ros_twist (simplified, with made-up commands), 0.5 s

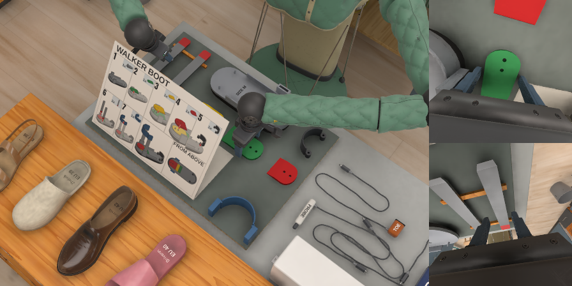R 603 -279 72, -42 7 -91, -15 -99 0, 48. L 729 112 34, 0 0 -100, 99 -15 0, 81. Camera 1565 444 1673, -42 -22 -88, -51 86 2

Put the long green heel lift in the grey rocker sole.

right_twist: {linear: {x: 0.000, y: 0.000, z: 0.000}, angular: {x: 0.00, y: 0.00, z: 0.00}}
right_gripper: {position: 0.048}
left_twist: {linear: {x: -0.001, y: 0.001, z: -0.011}, angular: {x: 0.00, y: 0.00, z: 0.00}}
left_gripper: {position: 0.081}
